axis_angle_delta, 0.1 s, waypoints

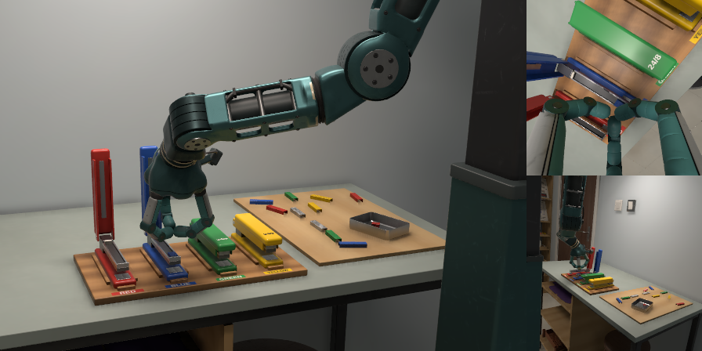R 323 354 74, 21 0 -98, -98 -1 -21, 7, tips 0 -15 133, 9 5 132, -9 5 132. Base. Camera -759 659 473, 89 -38 -25, -39 -92 3

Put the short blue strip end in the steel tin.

position: -0.1 0.1 -0.4; rotation: 0.68 0.72 0.16 0.4; gripper: 2.2; thumb: 0.0 -0.5 0.3; index: 0.9 0.5 0.5; middle: -0.8 0.5 0.5
base: 0.0 0.0 0.1
